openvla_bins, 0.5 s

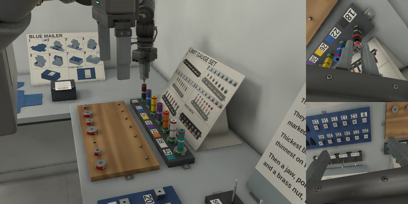R -74 -73 529, -3 91 41, -40 -39 83, 110. L -38 -113 1250, -3 91 41, 67 -29 69, 17. Base. Camera 540, 3 -91 -41

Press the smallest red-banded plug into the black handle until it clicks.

128 128 128 128 128 128 255 128 132 130 128 128 128 0 128 128 128
